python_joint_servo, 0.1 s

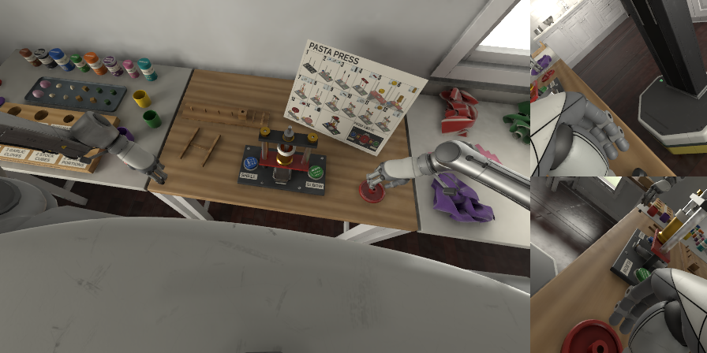R joints 21 66 -50 103 98 -50 -71, 456 -346 867, 0 0 -100, 0 100 0, 35, tips 14 26 134, 25 77 135, 7 76 136, -11 43 71. L joints 49 78 -116 84 -20 42 32, 371 449 861, 0 0 -100, 26 97 0, 29, tips 15 -28 134, 25 -73 135, 7 -73 135, -11 -44 71. Torso joints 907. Base. Head 9 66. Camera 114 9 1582, 40 6 -91, 15 -99 0
right.servo_j([0.366, 1.152, -0.879, 1.793, 1.714, -0.881, -1.244])
right.gripper.move(0.035)
right.move_thumb(0.014, 0.026, 0.134)
right.move_index(0.025, 0.077, 0.135)
right.move_middle(0.007, 0.076, 0.136)
right.move_ring(-0.011, 0.043, 0.071)
left.servo_j([0.860, 1.353, -2.019, 1.463, -0.342, 0.741, 0.557])
left.gripper.move(0.029)
left.move_thumb(0.015, -0.028, 0.134)
left.move_index(0.025, -0.073, 0.135)
left.move_middle(0.007, -0.073, 0.135)
left.move_ring(-0.011, -0.044, 0.071)
torso.move(0.907)
base.move(0.000, 0.000, 0.000)
head.move(0.151, 1.149)

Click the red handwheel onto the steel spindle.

right.servo_j([0.364, 1.141, -0.882, 1.778, 1.711, -0.880, -1.253])
right.move_thumb(0.015, 0.025, 0.134)
right.move_index(0.025, 0.076, 0.135)
right.move_ring(-0.011, 0.043, 0.072)
left.move_thumb(0.014, -0.028, 0.134)
left.move_index(0.025, -0.073, 0.134)
left.move_ring(-0.011, -0.043, 0.071)
base.move(0.000, 0.000, -0.001)
